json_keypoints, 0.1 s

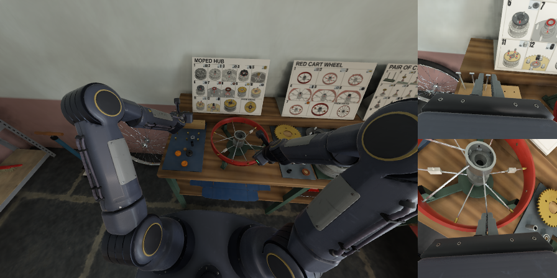R 444 -198 79, 50 9 -86, 61 -74 27, 2. L 663 193 112, 86 0 -51, 1 -100 0, 16. Base. Head 5 52. Camera 50 7 679, 61 5 -79, 9 -100 0
{"right": {"points": [384.8, -208.4, 182.9, 437.6, -189.4, 76.3, 451.0, -205.8, 82.3]}, "left": {"points": [559.5, 192.3, 172.6, 663.1, 174.9, 111.9, 662.8, 210.8, 111.8]}, "base": [0.0, 0.0, 0.000], "head": [0.087, 0.906]}

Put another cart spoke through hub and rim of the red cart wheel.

{"right": {"points": [369.2, -183.6, 182.8, 423.8, -174.1, 75.9, 433.6, -190.7, 81.3]}, "left": {"points": [560.0, 191.3, 171.8, 664.0, 181.9, 111.9, 663.9, 201.9, 111.9]}, "base": [-0.1, -0.1, 0.000]}
